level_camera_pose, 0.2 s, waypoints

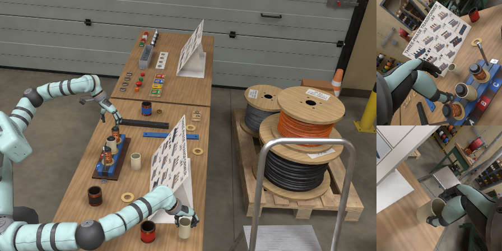R 59 1179 1010, 0 100 0, 99 0 16, 40, tips 13 11 105, 18 64 106, 3 63 105. L -299 1051 1486, 0 100 0, -94 0 33, 56, tips 13 -5 104, 18 -74 105, 3 -73 105. Base. Camera 2085, 3 58 82, 100 -6 0
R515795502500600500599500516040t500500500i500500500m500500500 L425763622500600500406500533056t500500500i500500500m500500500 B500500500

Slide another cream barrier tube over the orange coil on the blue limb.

R506788504500600500600500507025t501511499i500492499m500497499
